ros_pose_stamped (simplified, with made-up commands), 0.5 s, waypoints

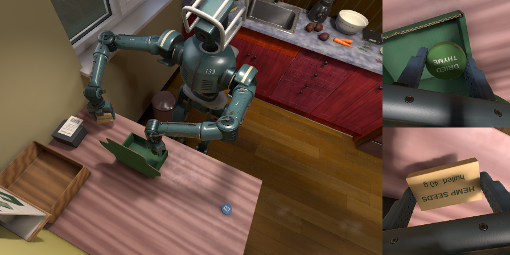R 464 -374 71, 1 1 -100, -66 75 0, 88. L 480 3 128, -2 1 -100, 41 91 0, 52. Base. Camera 798 298 1047, -49 -20 -85, -52 85 9
right_pose: {position: {x: 0.4640, y: -0.3737, z: 0.0707}, orientation: {x: -0.352, y: 0.936, z: 0.002, w: 0.006}}
right_gripper: {position: 0.0879}
left_pose: {position: {x: 0.4800, y: 0.0026, z: 0.1280}, orientation: {x: -0.207, y: -0.978, z: -0.002, w: 0.009}}
left_gripper: {position: 0.0519}
base: {forward: 0.0000, left: 0.0000, turn_left: 0.000}

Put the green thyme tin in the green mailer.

right_pose: {position: {x: 0.4639, y: -0.3736, z: 0.0708}, orientation: {x: -0.352, y: 0.936, z: 0.002, w: 0.006}}
right_gripper: {position: 0.0859}
left_pose: {position: {x: 0.4950, y: -0.0268, z: 0.1225}, orientation: {x: -0.216, y: -0.976, z: 0.000, w: 0.004}}
left_gripper: {position: 0.0495}
